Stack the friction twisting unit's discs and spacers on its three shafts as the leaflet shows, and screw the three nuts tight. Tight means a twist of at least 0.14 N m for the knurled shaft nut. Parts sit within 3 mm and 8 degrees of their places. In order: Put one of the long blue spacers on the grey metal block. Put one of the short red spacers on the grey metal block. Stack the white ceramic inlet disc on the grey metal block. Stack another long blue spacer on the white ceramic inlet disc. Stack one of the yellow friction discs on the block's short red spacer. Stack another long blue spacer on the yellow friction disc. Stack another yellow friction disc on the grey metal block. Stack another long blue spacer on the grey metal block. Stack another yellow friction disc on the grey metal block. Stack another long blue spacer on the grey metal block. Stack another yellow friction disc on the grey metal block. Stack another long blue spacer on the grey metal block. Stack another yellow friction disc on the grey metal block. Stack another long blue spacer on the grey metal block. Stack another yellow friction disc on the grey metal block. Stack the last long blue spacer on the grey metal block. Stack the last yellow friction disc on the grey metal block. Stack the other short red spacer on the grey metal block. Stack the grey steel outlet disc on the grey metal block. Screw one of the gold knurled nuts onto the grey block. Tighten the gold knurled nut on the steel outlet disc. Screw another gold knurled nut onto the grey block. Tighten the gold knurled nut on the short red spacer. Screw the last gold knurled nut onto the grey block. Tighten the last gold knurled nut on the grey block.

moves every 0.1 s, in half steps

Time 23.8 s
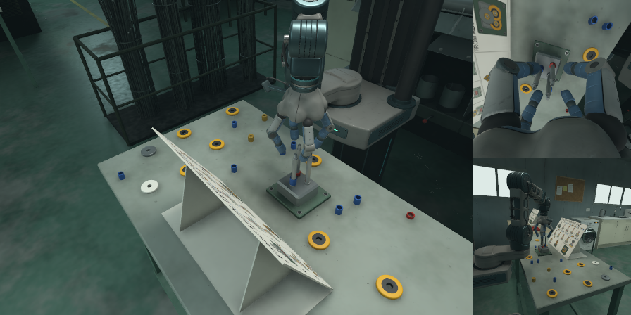C541 R532623405500600499599500512065t500458657i542500657m500542657r458500657e545537474

R468416536502514500500
R446440556502524500500
R425464569502530500500
R417484570502532500500
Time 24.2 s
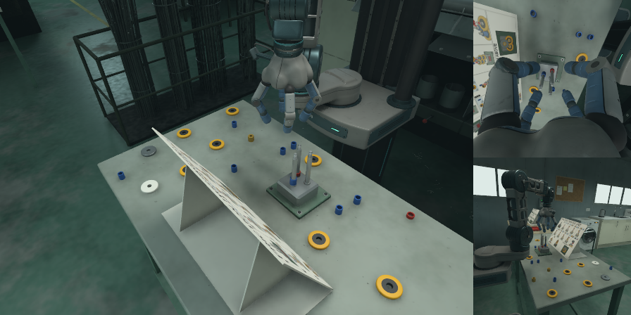C541 R524608413500600499600500501067t500457657i544500657m500543657r457500657e545538484

R410500563502532500500
R406510557500532500500
R403518547500530500500
R402524539500530502500
